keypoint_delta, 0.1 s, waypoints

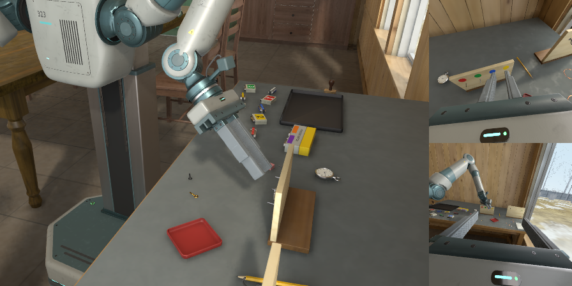R -655 169 704, 96 7 -27, -27 0 -96, 128. L 97 378 625, 60 67 -43, -50 -11 -86, 26. Camera 510, 1 46 89, 100 -2 0

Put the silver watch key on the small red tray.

R500500500500500501500500501 L495517493519506525509500531
